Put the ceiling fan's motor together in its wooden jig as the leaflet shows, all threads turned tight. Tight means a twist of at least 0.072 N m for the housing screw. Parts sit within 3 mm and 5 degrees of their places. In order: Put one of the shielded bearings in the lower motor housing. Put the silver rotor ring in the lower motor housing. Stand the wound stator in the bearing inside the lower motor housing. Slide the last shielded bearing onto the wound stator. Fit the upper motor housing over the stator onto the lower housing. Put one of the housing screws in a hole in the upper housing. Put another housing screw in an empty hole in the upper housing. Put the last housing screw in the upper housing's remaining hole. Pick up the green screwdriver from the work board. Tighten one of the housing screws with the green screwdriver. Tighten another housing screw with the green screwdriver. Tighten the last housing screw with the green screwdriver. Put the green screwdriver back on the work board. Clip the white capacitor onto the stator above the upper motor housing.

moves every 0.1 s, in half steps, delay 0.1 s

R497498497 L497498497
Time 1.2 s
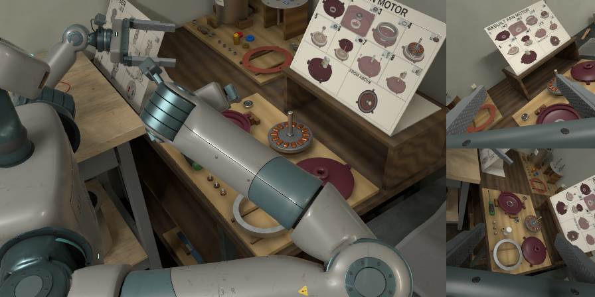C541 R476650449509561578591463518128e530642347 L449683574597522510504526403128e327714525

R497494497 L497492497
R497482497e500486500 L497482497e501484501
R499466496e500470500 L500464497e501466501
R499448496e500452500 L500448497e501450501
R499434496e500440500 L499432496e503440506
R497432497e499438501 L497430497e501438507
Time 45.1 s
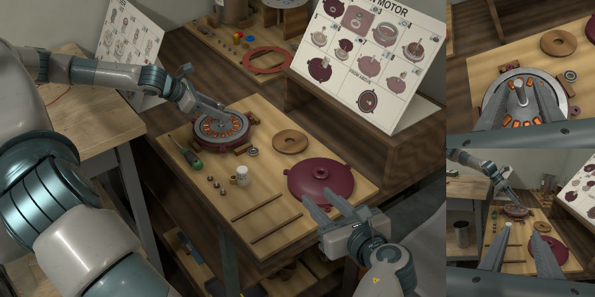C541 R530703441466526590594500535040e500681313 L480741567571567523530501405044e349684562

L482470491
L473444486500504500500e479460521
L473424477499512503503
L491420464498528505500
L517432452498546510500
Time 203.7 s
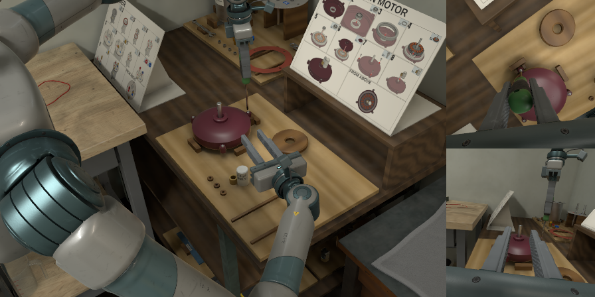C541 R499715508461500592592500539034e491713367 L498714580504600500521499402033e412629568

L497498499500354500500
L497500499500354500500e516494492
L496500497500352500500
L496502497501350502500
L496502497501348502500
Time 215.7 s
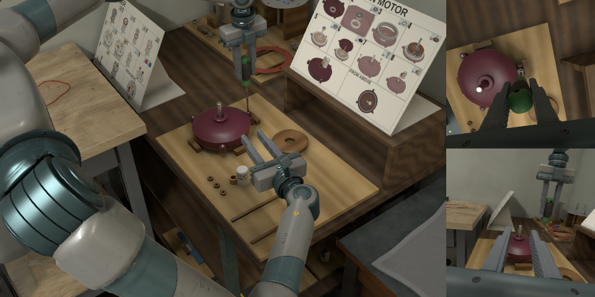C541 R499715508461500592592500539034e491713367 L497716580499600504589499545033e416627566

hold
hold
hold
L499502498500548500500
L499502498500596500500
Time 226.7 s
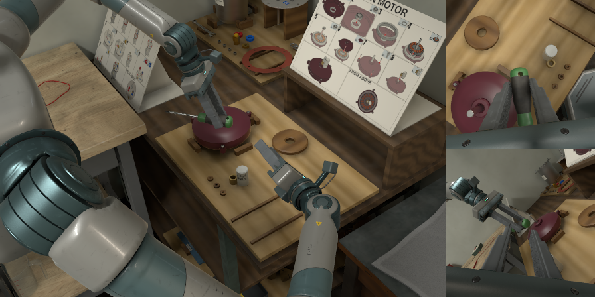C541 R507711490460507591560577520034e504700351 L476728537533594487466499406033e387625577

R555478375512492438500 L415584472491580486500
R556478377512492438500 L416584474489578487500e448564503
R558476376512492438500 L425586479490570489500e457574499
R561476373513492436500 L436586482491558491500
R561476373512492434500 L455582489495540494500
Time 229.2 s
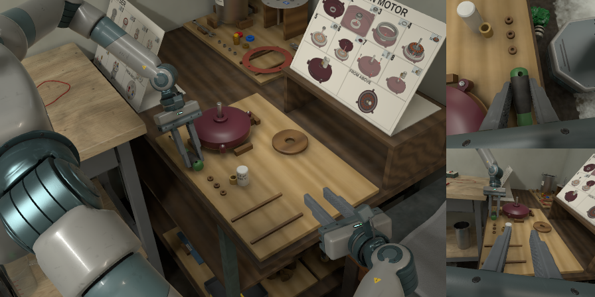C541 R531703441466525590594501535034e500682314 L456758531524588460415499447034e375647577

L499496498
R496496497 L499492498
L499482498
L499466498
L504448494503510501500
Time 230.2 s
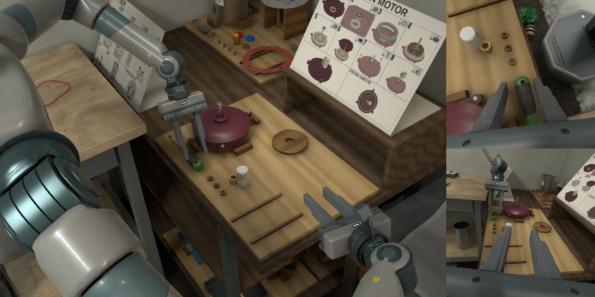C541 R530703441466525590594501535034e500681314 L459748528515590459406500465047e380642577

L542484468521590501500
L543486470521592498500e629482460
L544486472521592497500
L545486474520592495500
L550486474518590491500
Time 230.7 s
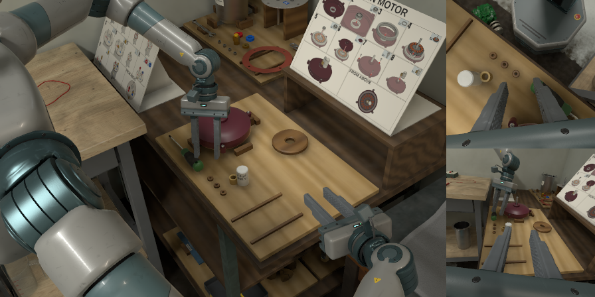C541 R530703441466525590594501535034e500682314 L467745523492595470403500526047e404639571

L550488474516590488500
L552490475515590486500
L551494473515592484500e574484455
Re504494505 L555496471514592482500
L555500471511592481500
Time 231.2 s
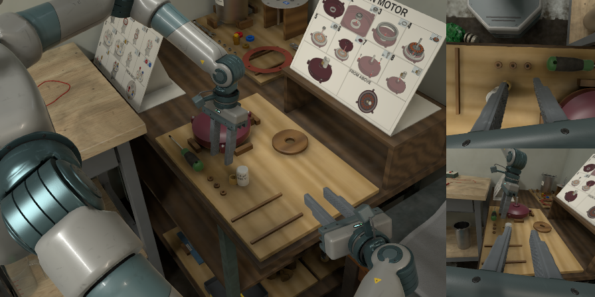C541 R531703441466525590594501535034e500682313 L478743517487598489437500578047e422636562

L555500471508588480500
L551502473504582480500
L541502478501564484500
L527502482501546488500
L514502491501526493500
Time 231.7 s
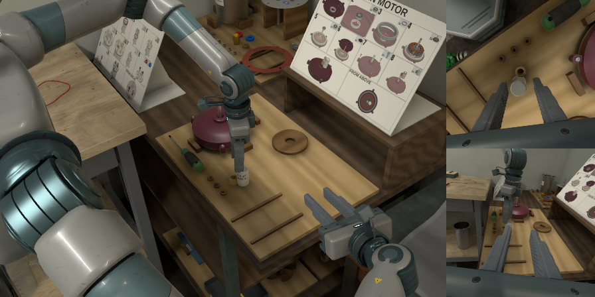C541 R531703441466525591594501535034e501681313 L489743512496600500491500600047e431634555

hold
hold
hold
L497498499
hold
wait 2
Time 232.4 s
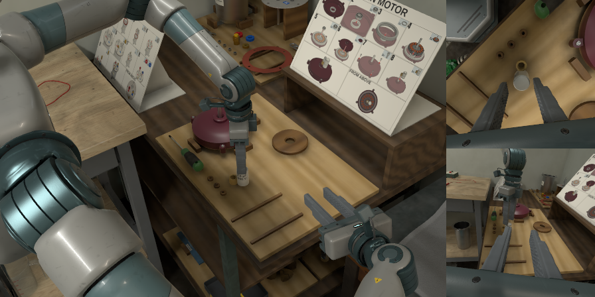C541 R531703441466525590594501535034e501681313 L491744510499600500503500600047e432635555

L496498502
L497498504
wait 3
L498512501
L498526501
L498546501499500498500
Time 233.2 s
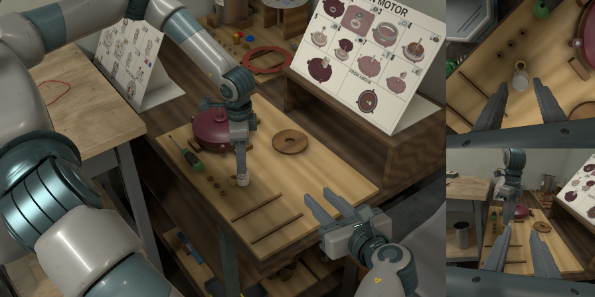C541 R531703441466525590594501535034e501681313 L491744511499600500503500600047e432635555

L496558502
L496556502
L498542501
L498524501
hold
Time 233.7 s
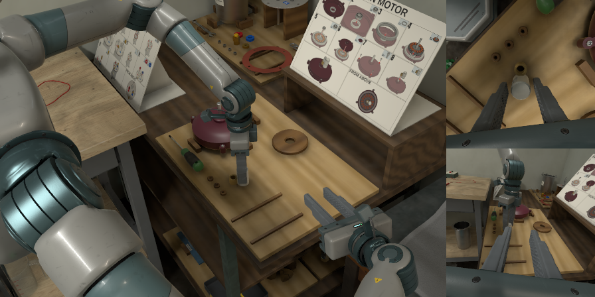C541 R531703441466525590594501535034e501681313 L491754511499600500503500600047e432642553

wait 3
L496498500500500500460
L496498500500500500460
L496498502500500500460
L498498501
hold
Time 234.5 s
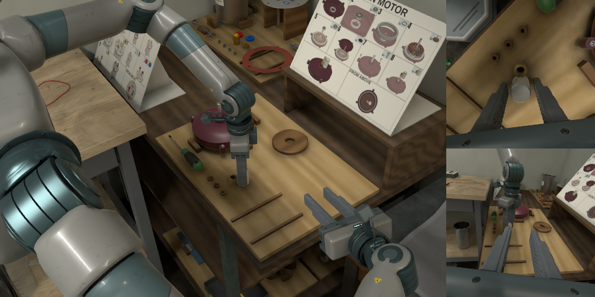C541 R531703441466525590594501535034e501681313 L491755511500600500503500600047e432643553

hold
L497498499499500498468
hold
L496492502
L498480501
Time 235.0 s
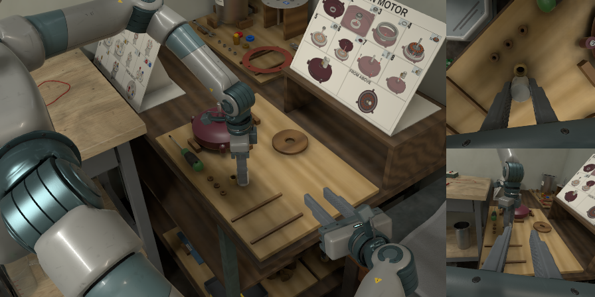C541 R531703441466525590594501535034e501681313 L491755511500600500503500600031e432643553

L496462502500496500500
L497442504500486500500
L496434511500464500500
L494438519500436500500e487462515
L491450527500406500500
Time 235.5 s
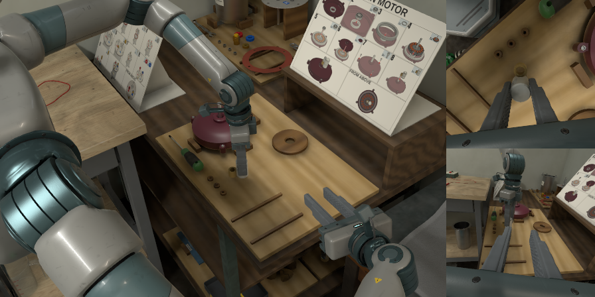C541 R531703441466525590594501535034e501681313 L491747512500600500491500600031e431638555

L490462534500384500500
L491470537500370500500
L491474540500364500500
L491474540500362500500e476494518
L491476540500362500500e478492515
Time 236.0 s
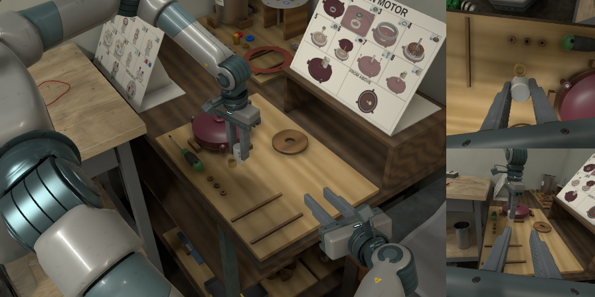C541 R531703441466525590594501535034e501681313 L490740519500600500421500562031e426634559

L491476540500362500500e480492514
L490476538500360500500e477488516
L488478539500360500500
L491474540500360500500
L491474540500360500500
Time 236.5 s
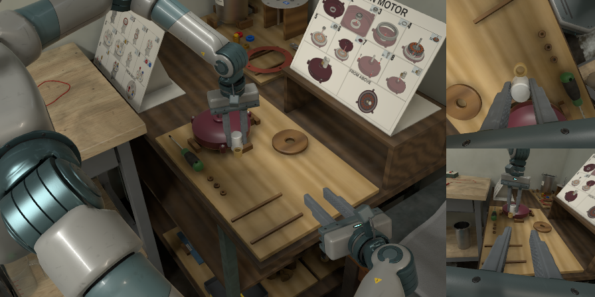C541 R531703441466525590594501535034e501681313 L488735526500600500404500471031e421632563

L491474540500360500500
L490476538500362500500e477492513
L488476539500362500500e477492513
L491476540500360500500e483486511
L491476540502360499500e480490510
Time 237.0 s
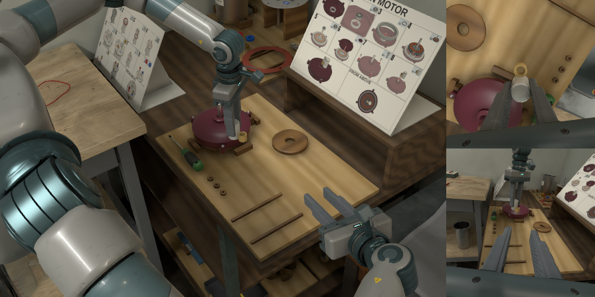C541 R531703441466525590594501535034e501681313 L487731534500600500470500405031e415630566

L491476540502360499500e481490511
L490476538500360500500e482492509
L490478538500360500500
L491474540500360500500
L491476540500362500500
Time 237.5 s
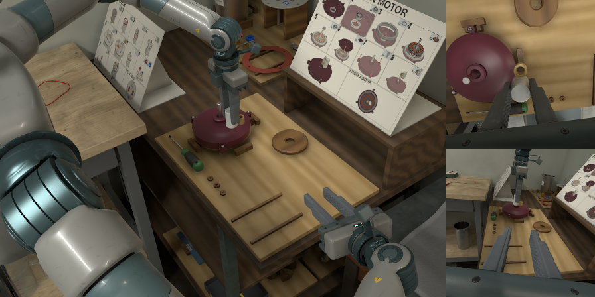C541 R531703441466525591594501535034e501681313 L485726542500600500561500421031e411628569

L490476538500362500500
L490474538500360500500e484488508
L490476538500360500500e485484505
L490480538501364502500
L491488536501372502500
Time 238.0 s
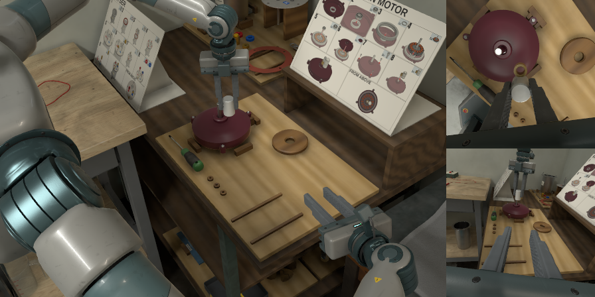C541 R530703441466525590594501535034e501680313 L484722550500600500600500505031e406626571

L491494531501392502500
L493500523500420500500
L495504513502450499500
L496502506
hold
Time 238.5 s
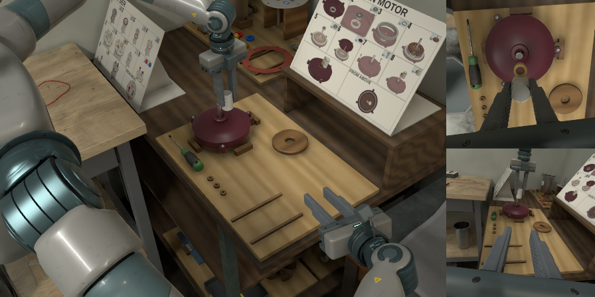C541 R530703441466525590594501535034e501681313 L483722555500600500578500562031e404625572

L497498499500496500500
hold
hold
hold
L495500504
L491502509
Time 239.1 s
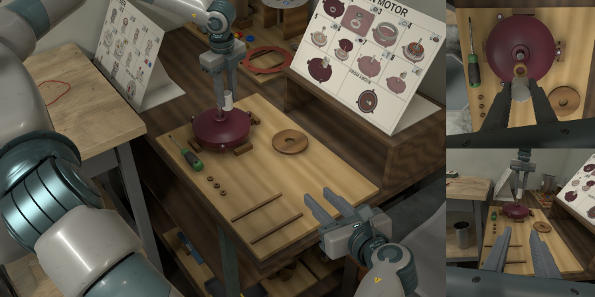C541 R531703441466525590594501535034e501681313 L483722555500600500576500564031e404625572

L486504518
L482506522
L483506524
L485506519
L490506512
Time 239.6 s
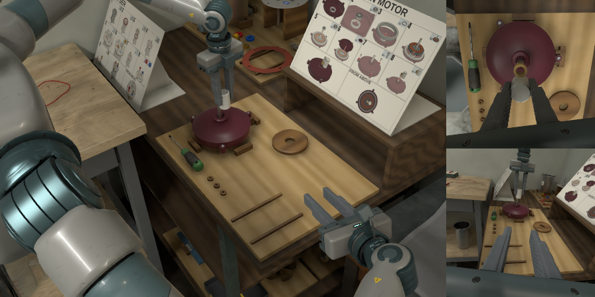C541 R530703441466525590594501535034e501681313 L480723559500600500576500564031e402626572

L494510505
L496520502
L498534501
L497546499
L498554501
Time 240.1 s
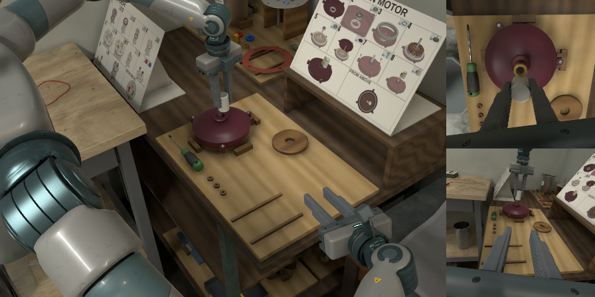C541 R530703441466525590594501535034e501681313 L480727560500600500577500564031e401628573

L497552499e514526493
L497544499
L497530499
L497520499
hold
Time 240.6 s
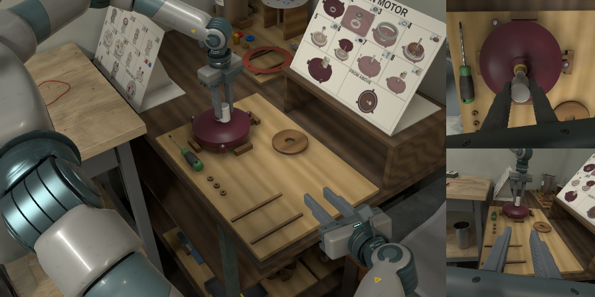C541 R531703441466525590594501535034e501681313 L480736560500600500577500564031e403633572

hold
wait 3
L497502499
L497500499
L497498499499502498517
hold
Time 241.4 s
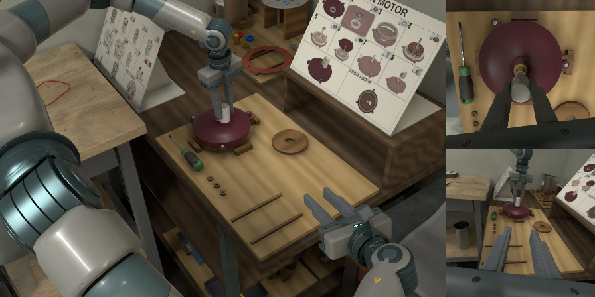C541 R530703441466525590594501535034e501681313 L480736560500600500576500564031e403633572

L497496499
L497494499500500500500
L497492499
L498484501
L498470501
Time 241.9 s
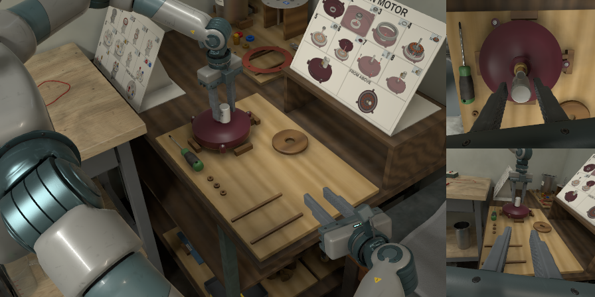C541 R530703441466525590594501535034e501681313 L480736560500600500577500564048e403633572

L495444498
L488420494
L473408482
L457408467
L436416451e452452515
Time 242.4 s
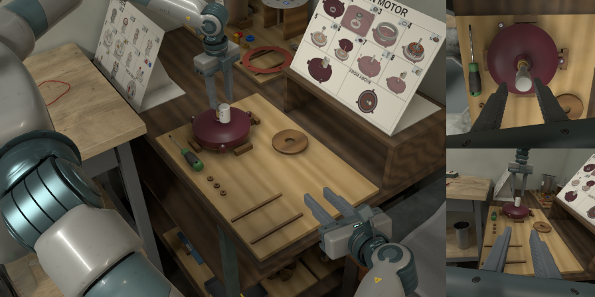C541 R531703441466525590594501535034e501681313 L478723559500600500577500564048e400627573

L420424441e441450515
L414430437
L414438437
L428448448
L448462461
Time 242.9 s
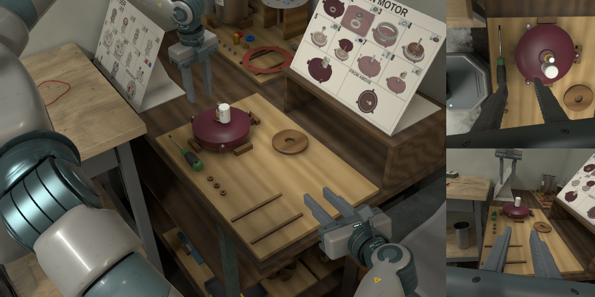C541 R530703441466525590594501535034e501681313 L463709547501600501577499564048e387618576

L466478476
hold
hold
hold
L497498499
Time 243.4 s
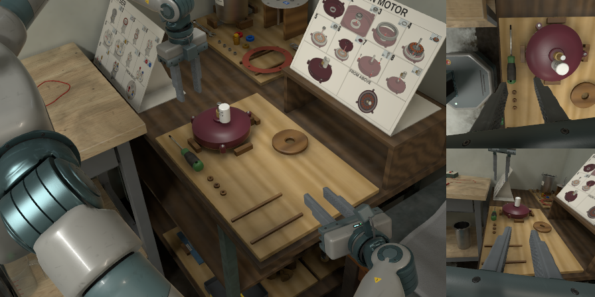C541 R531703441466525590594501535034e501681313 L458705543500600500577500564048e383616577

hold
hold
hold
hold
hold
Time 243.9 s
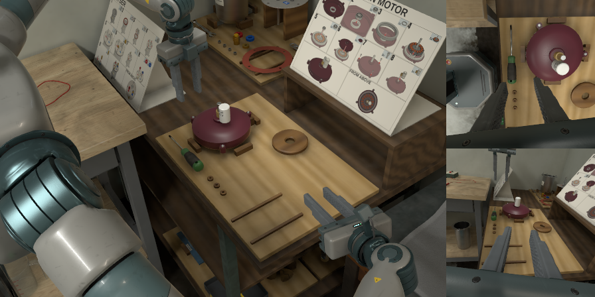C541 R530703441466525590594501535034e501681313 L458705543500600500577500564048e383616577

hold
hold
hold
hold
hold
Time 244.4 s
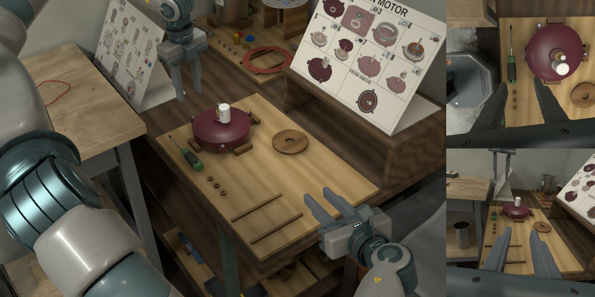C541 R530703441466525590594501535034e501681313 L458705543500600500577500564048e383616577

done
